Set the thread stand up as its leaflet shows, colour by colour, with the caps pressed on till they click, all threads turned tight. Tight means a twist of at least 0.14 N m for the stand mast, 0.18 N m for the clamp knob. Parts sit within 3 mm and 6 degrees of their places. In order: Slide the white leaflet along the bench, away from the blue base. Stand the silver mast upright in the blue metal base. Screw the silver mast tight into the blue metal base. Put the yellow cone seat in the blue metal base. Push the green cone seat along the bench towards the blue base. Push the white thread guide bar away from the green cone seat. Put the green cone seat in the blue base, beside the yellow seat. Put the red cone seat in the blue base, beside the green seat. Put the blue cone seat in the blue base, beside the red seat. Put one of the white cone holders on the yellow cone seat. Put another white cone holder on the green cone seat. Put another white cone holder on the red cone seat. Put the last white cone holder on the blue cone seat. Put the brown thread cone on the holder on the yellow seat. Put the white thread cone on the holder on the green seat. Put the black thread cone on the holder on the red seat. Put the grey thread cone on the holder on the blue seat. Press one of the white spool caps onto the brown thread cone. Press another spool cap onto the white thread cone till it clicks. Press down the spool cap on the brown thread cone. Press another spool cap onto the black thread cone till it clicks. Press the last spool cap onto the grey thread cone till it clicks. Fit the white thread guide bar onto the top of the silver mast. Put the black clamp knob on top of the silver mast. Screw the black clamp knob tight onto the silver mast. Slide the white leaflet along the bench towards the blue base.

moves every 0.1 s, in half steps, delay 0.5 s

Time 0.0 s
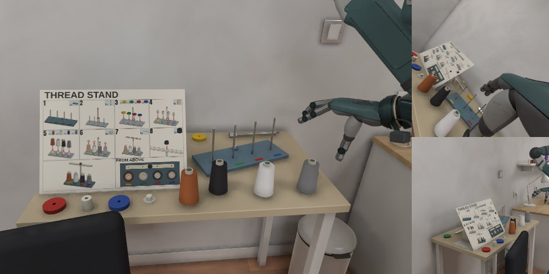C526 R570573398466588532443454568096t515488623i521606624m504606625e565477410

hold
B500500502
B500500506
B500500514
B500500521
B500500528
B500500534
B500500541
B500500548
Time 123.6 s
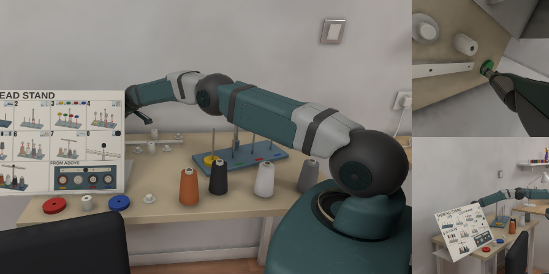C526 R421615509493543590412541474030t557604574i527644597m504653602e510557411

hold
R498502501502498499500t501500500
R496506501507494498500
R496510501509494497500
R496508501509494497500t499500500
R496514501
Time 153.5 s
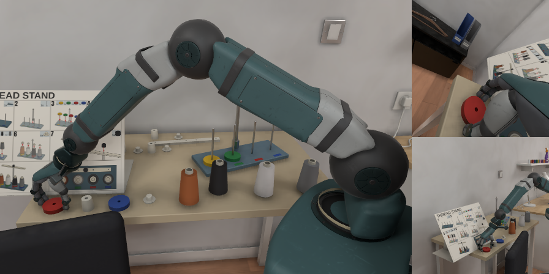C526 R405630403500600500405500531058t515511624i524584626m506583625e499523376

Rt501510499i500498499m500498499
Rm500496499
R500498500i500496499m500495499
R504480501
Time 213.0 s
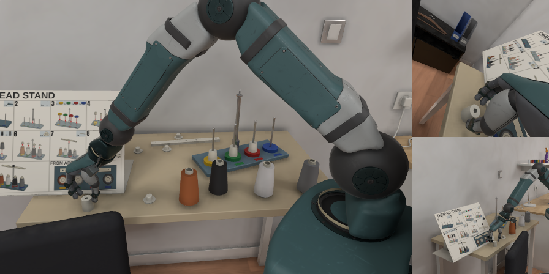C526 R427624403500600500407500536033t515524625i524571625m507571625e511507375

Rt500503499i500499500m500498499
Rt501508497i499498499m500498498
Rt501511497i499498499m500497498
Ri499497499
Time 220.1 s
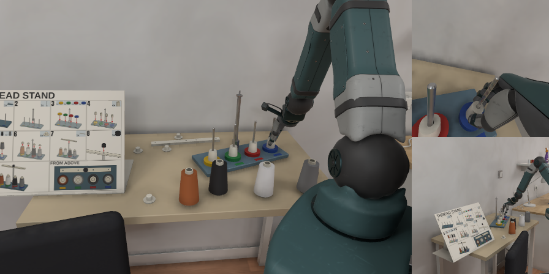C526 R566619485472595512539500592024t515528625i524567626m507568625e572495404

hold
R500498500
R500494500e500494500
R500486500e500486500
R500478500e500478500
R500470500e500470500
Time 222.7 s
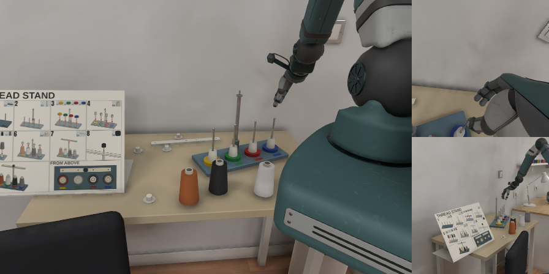C526 R566579485471595512539500592034t515522625i524571626m507571625e572456402

R500456500e500456500
R500458500e499458502
R500456500e500456500
R500454500e500456500
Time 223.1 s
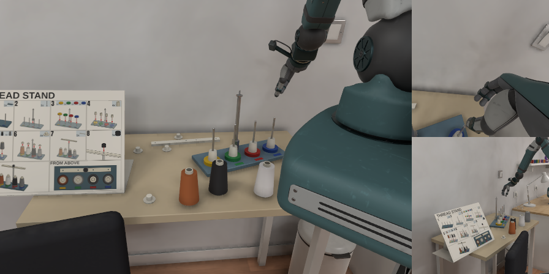C526 R566570485472595512539500592034t515522625i524571626m507571625e572447402

R500454500e501454498
R500458500e499458502
R500458500e500456500
R500456500e500456500
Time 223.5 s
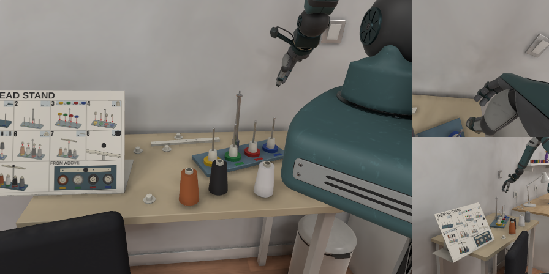C526 R566561485472595512539500592034t515522625i524571626m507571625e572439403

R498456499e500456500
R498456499e500456500
R500458500e499458502
R500456500e500456500
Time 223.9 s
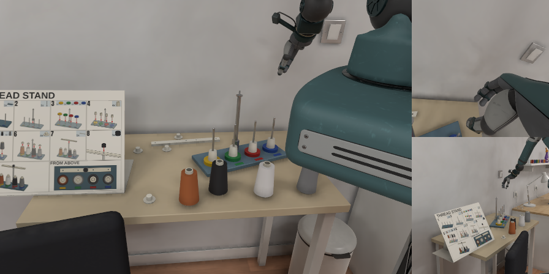C526 R566552485472595512539500592034t515522625i524571626m507571625e572429403

R500456500e500456500
R500456500e500456500
R500462500e501460504
R500470500e500464508
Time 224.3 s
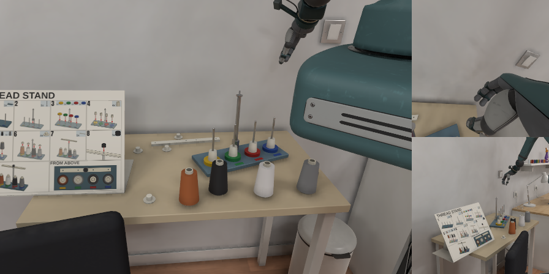C526 R566543485471595512539500592034t515522625i524571626m507571625e572420403

R500478500e500472506
R500484500e499482502
hold
hold
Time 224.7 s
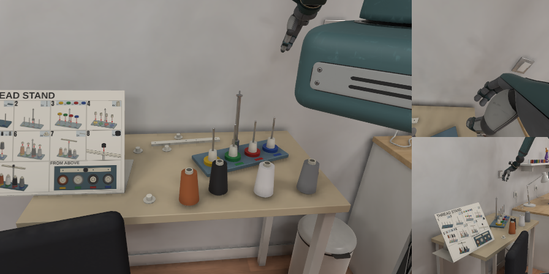C526 R566535485472595512539500592034t515522625i524571626m507571625e572412403

R500498500
hold
hold
R484510489501496498500
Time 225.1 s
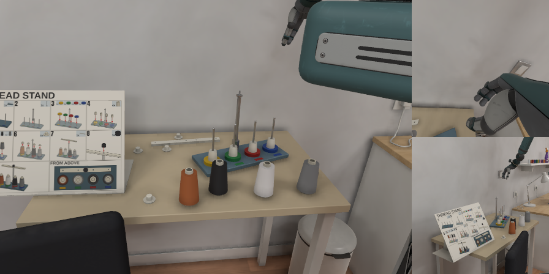C526 R566531485472595512539500592034t515522625i524571626m507571625e572408404

R467522478501490498500t500495500i500505500m500505501
R446538463499482496500t500488500i500512500m500512501
R431550452500476494500m500511500
R420558445498472493500
R418560440498470491500
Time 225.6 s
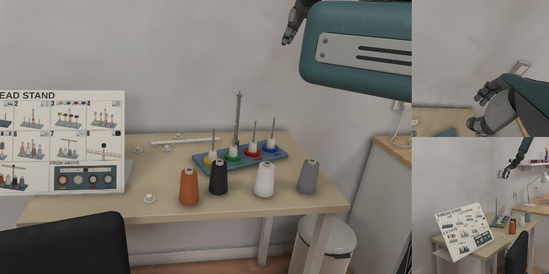C526 R565532484472595512538500592034t515522625i524571626m507571625e571408404

R417560436498468491500
R417560434501466490500
R418560432501464490500
R420558433501462490500
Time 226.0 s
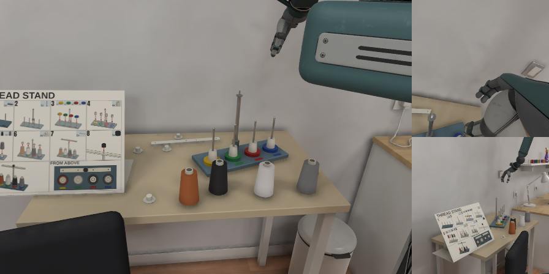C526 R552542475474596507524499597056t515511625i524583626m507583625e566411408

R422558431501462490500
R423556429501462490500
R425556428501462490500
R428554427501462490500
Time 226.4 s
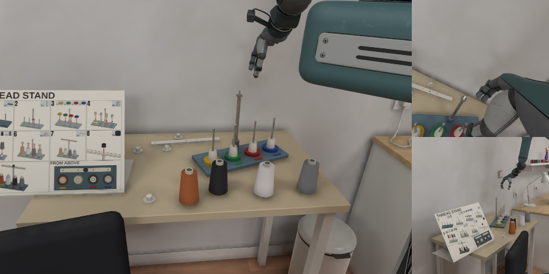C526 R537554462480598502500498600058t515511625i524583626m507583625e556418413

R430554425502462492500
R430554425502462492500
R431554421502462492500
R432554419504462493500
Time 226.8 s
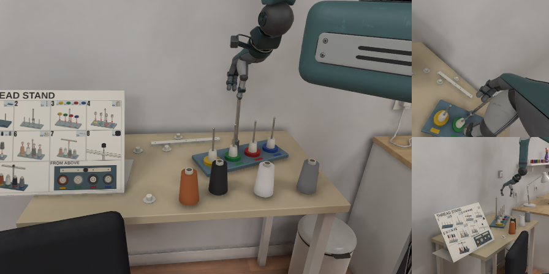C526 R522566448488599498473498596058t515511625i524583626m507583625e542427416

R433556418504462495500
R436558419504464495500
R448560430501470496500
R461560447501478498500
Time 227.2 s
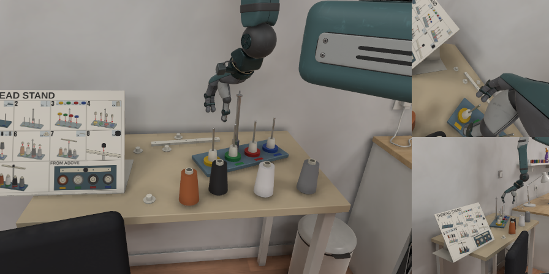C526 R509577433495600498448499585058t515511625i524583626m507583625e527437414

R476552468500488500500
R488540484500494500500
R495522494
hold
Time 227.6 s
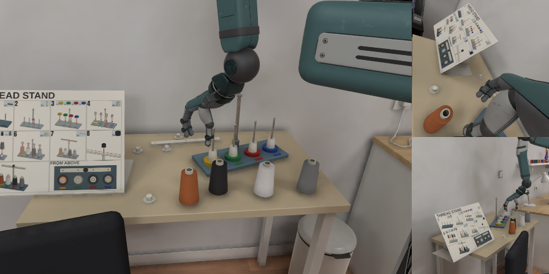C526 R497589417500600500428500570058t515510625i524583626m507583625e513449408

hold
hold
hold
R500520500
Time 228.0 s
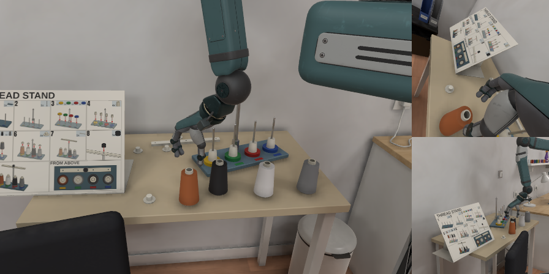C526 R494598413500600500424500565058t515510625i524583626m507583625e508458406

R500540500
R502552501
R502550501t501507500i500495500m500495500
R500542500
R500530500m500495500
